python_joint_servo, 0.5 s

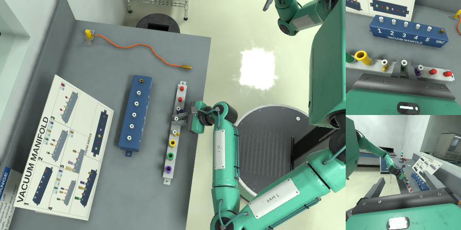R joints 8 24 33 139 -66 88 -45, 371 -246 334, 28 96 -7, 91 -24 33, 110. L joints 56 39 -88 122 5 -84 -92, 563 120 46, 79 1 -61, 0 -100 0, 14. Torso joints 620. Base. Camera 505 548 1217, 6 -36 -93, -99 -16 0
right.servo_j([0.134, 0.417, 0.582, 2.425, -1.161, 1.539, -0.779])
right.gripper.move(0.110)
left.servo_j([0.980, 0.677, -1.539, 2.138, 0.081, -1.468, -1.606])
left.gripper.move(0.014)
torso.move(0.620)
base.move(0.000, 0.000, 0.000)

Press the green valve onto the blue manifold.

left.servo_j([1.106, 0.760, -1.442, 2.020, 0.286, -1.300, -1.750])
left.gripper.move(0.000)
